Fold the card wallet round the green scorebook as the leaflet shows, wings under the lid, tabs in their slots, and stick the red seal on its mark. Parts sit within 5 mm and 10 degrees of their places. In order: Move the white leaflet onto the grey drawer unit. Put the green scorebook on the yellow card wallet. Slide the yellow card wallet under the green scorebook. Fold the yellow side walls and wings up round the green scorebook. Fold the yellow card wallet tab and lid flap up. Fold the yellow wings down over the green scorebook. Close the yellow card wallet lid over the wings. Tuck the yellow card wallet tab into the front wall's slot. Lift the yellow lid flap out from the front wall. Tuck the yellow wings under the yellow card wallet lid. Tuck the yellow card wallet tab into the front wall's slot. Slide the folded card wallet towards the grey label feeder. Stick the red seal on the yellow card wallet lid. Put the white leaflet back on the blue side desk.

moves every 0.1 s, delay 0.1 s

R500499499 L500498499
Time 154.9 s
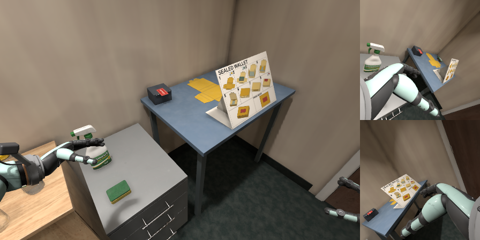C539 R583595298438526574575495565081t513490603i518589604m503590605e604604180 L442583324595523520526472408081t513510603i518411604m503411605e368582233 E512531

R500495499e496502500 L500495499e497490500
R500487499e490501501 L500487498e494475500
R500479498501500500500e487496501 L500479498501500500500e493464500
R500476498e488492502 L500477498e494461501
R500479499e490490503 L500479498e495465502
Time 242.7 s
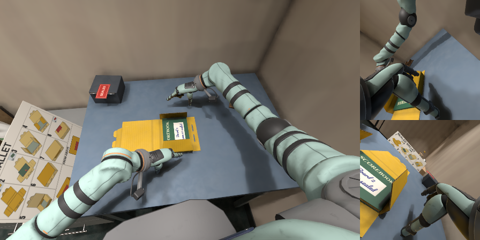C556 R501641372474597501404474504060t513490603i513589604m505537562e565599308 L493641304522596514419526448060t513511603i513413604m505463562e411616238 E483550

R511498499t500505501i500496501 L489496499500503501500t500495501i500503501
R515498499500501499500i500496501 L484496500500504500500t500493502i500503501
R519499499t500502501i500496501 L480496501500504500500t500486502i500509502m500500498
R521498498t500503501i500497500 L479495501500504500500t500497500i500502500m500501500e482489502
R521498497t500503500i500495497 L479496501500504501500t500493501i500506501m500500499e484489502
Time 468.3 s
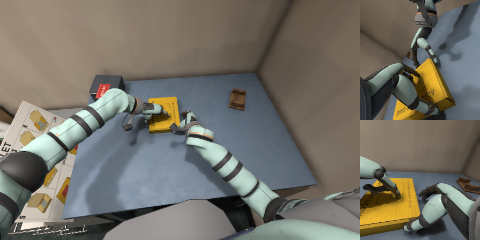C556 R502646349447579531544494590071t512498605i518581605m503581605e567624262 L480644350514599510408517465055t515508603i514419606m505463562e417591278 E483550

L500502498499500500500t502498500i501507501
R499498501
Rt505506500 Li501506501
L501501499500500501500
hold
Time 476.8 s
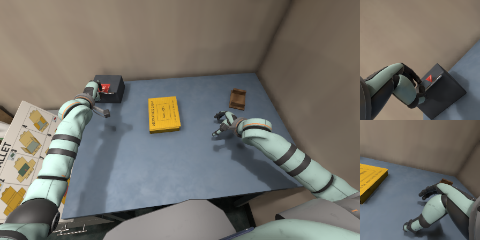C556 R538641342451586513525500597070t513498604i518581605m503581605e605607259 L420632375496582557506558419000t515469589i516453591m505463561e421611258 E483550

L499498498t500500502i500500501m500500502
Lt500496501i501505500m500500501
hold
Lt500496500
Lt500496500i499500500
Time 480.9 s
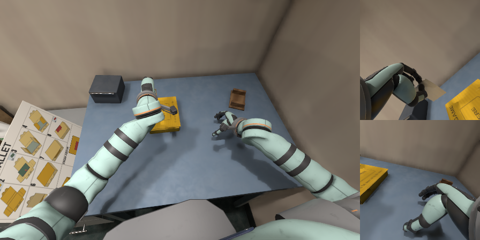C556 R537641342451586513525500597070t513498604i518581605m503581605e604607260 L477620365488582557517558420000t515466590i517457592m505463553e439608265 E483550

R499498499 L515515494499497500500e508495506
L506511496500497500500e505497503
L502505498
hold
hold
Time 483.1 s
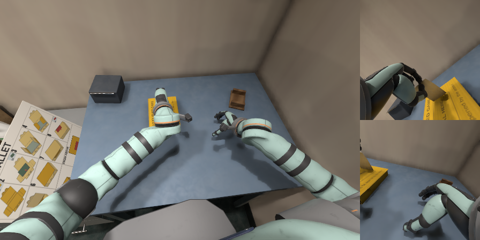C556 R537641342451586513525500597070t513498604i518581605m503581605e604607260 L484629365489582556526557422000t515466590i517457592m505463553e441606268 E483550

L499502498e496497504
L500503493e497502498
L501505487e498506493
L502508486
L502510488
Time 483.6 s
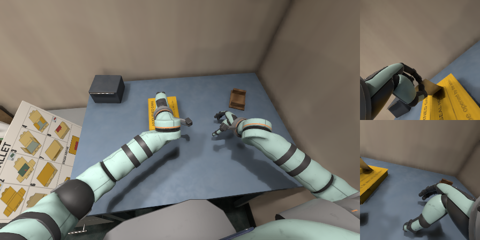C556 R538641342451586513525500597070t513498604i518581605m503581605e605607259 L484633361489582556526557422000t515466590i517457592m505463553e440607267 E483550

L501512490
L500512493
L500512494
L500511495
L499506497
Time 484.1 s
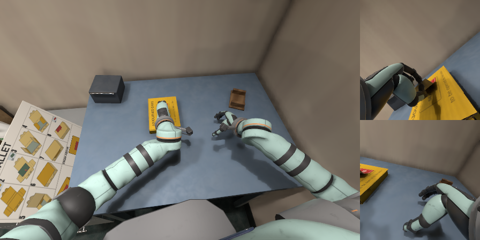C556 R538641342451586513525500597070t513498604i518581605m503581605e604607260 L485640357489582556526557422000t515466590i517457592m505463553e440610264 E483550

hold
hold
hold
L500499497
L500499496
L500498497
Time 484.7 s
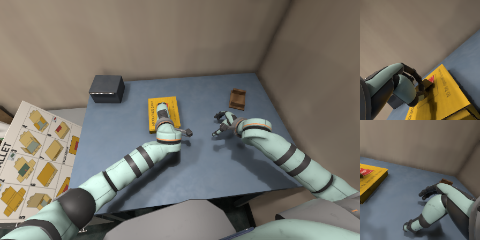C556 R537641342451586513525500597070t513498604i518581605m503581605e604607260 L485641357489582556526556422000t515466590i517457592m505463553e440610263 E483550

hold
hold
L499498500497500499500t502496498i500505497e499496505
L499498501493499499500t501499499i500501499e500494508
L499499501491499499500t500501500i500499500
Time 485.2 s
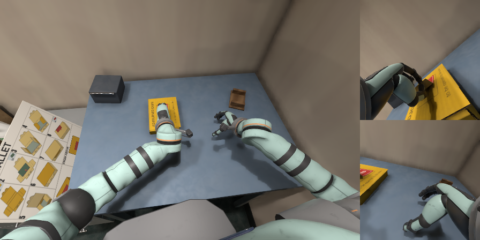C556 R538641342451586513525500597070t513498604i518581605m503581605e604607260 L485641357489584553526554420000t516466590i518458592m505463553e440609265 E483550

L499499501491499499500e501493509
L498499501491499499500t500501500i500499500
L498499502491499499500e502491510
L499499501491499500500t500504500i500497500
L499499500491499499500t499511500i499489500m500501503e502490510
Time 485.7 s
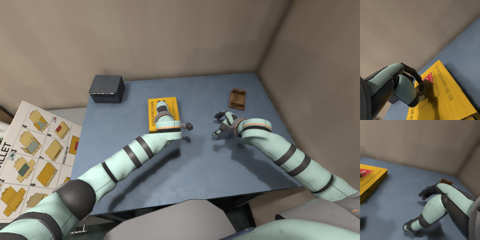C556 R537641342451586513525500597070t513498604i518581605m503581605e604607260 L484642357490592537529539412000t516468590i518456592m505463553e441605269 E483550

L499500499489499497500t499514501i498489500m500501506e499489512
L499501500486500496500t499513502i498493500m500501507e499487514
L499501500485500495500t499508500m500500505e499486514
L499501499485500495500i499500500m500500504e500484514
L499501498485500495500t499501499i499500500e500483514
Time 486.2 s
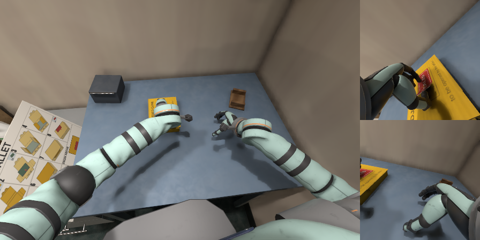C556 R538641342451586513525500597070t513498604i518581605m503581605e605607259 L484643357495599514531515406016t514483591i515445592m505464560e441598276 E483550

L500500498486500495500t499499500e501482514
L499500498486500495500t500498500e503482513
L499501498485500495500t501497499e505481513
L499502498485500495500t501497499e508481513
L500501498486500495500t500499499i499497500e509482511
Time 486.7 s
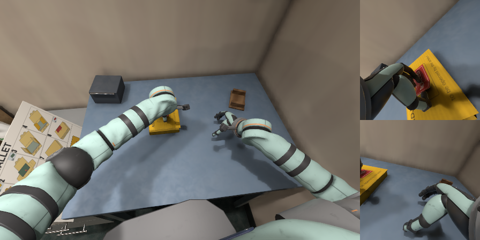C556 R538641342451586513525500597070t513498604i518581605m503581605e604607260 L485645356505599486531485406014t514481590i515445591m505464562e442588283 E483550

hold
L500502496499500500500t499503500i499493501e498497502
L501502495502500501500t499504501i499493502
L501502495502500501500t499507501i498490502
L501501495502500500500t499507501i498490503
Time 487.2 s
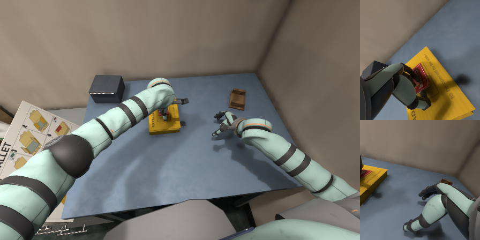C556 R538641342451586513525500597070t513498604i518581605m503581605e605607260 L485645355507598479531478407015t514481590i515444589m505464562e442586284 E483550

L501501495502500500500t499508500i498488503
L500502496502500501500t500502500i498488503
L500502496502500501500t500501500i498486502
L500502497502500501500i498487502
L499502497502500501500t500502500i498486502
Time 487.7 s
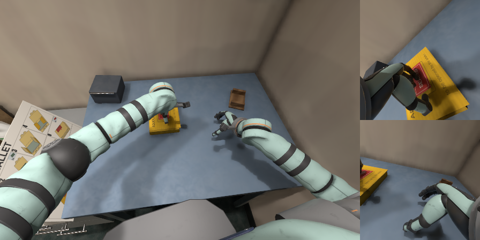C556 R537641343451586513525500597070t513498604i518581605m503581605e604607260 L486644354506599484531483407026t513488591i513434590m505464562e440588284 E483550

L499502497502500501500i498488502
L499502497502500501500t500502500i498489502
hold
hold
Li499493502
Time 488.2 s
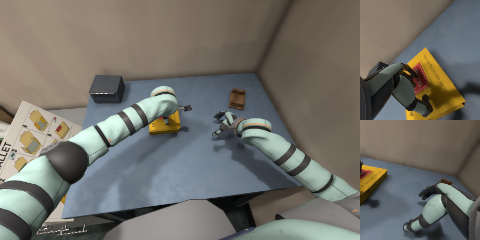C556 R537641343451586513525500597070t513498604i518581605m503581605e604607260 L486644353504599488531487406031t513490591i513428591m505464562e439589283 E483550

Li499494502
L498502500500501500500t500498500i500501502
L497501503503505501500i500503501
L496499507505509501500t500493499i501508499m500500498
L497496509507511502500t501487497i502513497m500500497
L498495509507511502500t502481495i503519494
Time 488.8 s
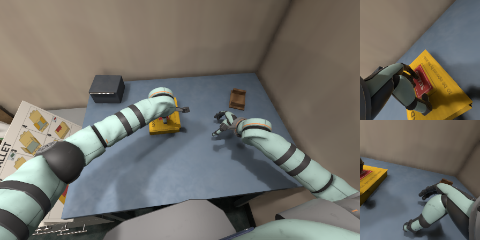C556 R538641342451586513525500597070t513498604i518581605m503581605e605607259 L485644355501600494520494402020t513483590i514437590m505464561e436588283 E483550

L497497507505507501500t502484495m500500497
L498501506t500508502i498493503m500500503
L499504503i498488505m500500502
L499504500i498489504m500499503
L499498500
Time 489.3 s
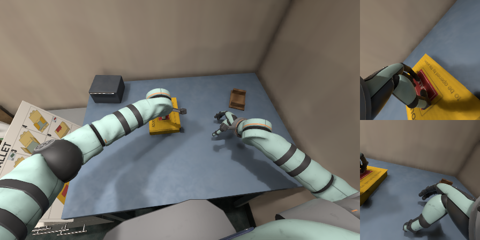C556 R538641342451586513525500597070t513498604i518581605m503581605e605607259 L485645359500600499514499401019t514483590i514439590m505464561e436588283 E483550

L498494502m500500501
L498495507
L498498510
L499501506
L500503500
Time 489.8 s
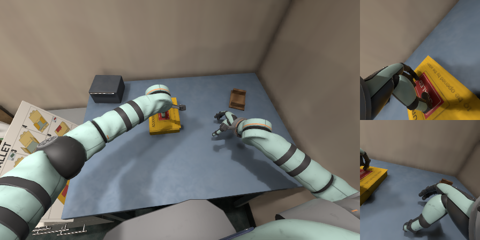C556 R538641342451586513525500597070t513498604i518581605m503581605e605607259 L484645362500600498514499401022t514485590i514437591m505464562e439586284 E483550

L500498494
L500493487
L502495476e483508494
L503499469
L502503477
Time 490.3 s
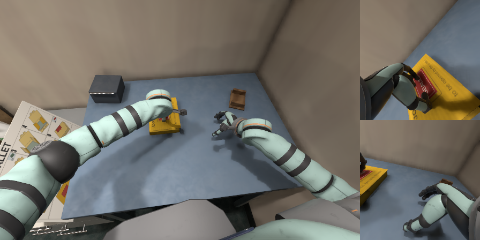C556 R538641342451586513525500597070t513498604i518581605m503581605e605607259 L485644354500600499514499401022t514485590i513437591m505464562e432590281 E483550

L501504490
L500500495
L500494494
L501495491
L501498488
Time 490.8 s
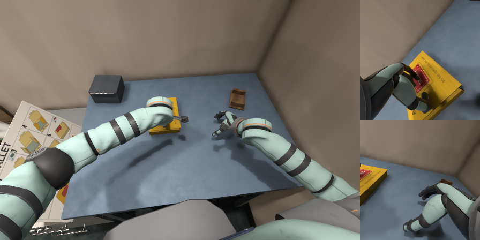C556 R538641342451586513525500597070t513498604i518581605m503581605e605607259 L486644349500600499514499401022t514485590i513437591m505464562e430592280 E483550

L501502491
L500504495
L500503498
hold
hold
L499492496
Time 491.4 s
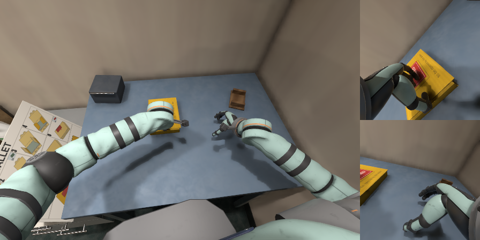C556 R538641342451586513525500597070t513498604i518581605m503581605e605607260 L486645348500600499514499401022t514485590i514437590m505464562e430593279 E483550

L497482493i500499501
L493474487i500500501e485497499
L489471480e480498497
L486473474e478501493
L485476472
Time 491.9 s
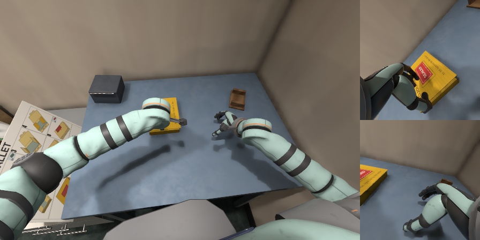C556 R538641342451586513525500597070t513498604i518581605m503581605e605607259 L483634341500600499514499401022t514485590i513436592m505464562e421593277 E483550

L486481474i500500499
L488485477
L491489483
L494492488
hold
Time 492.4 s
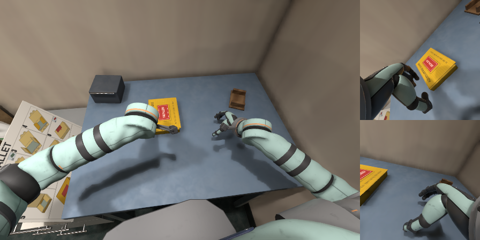C556 R538641342451586513525500597070t513498604i518581605m503581605e605607260 L477626329500600499514499401022t514485590i514437591m505464562e414595272 E483550

hold
hold
R499495498499500501500
R496483496499499505500e503497500
R492463491498496512500e507494498 L499498498
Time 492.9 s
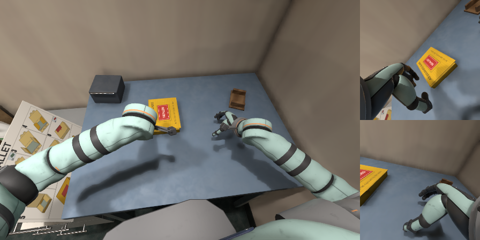C556 R537639342449585512525501597070t513498604i518581605m503581605e605606259 L476626328500600499514499401022t514485590i514436591m505464562e414595272 E483550

R488445484497493518500e511491496
R486437477498491519500e512490495
R486442474499490516500e510490495
R490461479499492511500e507493497
R495481489e503497499
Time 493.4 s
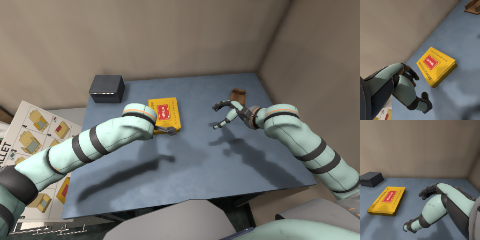C556 R530611332426568501509509599070t513498604i518581605m503581605e611602257 L476626328500600499514499401022t514485590i514436591m505464562e414595272 E483550

R498494496
R499498499500499501500
hold
hold
R498501496500499501500
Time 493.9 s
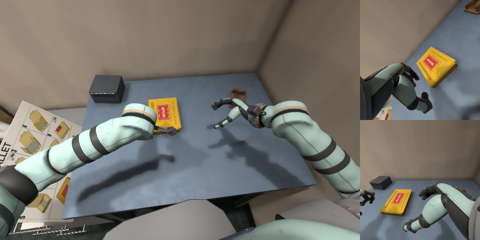C556 R530609330424565498507510599070t513498604i518581605m503581605e611601257 L476626328500600499514499401022t514485590i514436591m505464562e414595272 E483550

R495507492500498504500e492511487
R491516487501497508500e481521473
R487522482502497511500e471527459
R486525479504499513500e461527448
R488524480507503513500e455522444
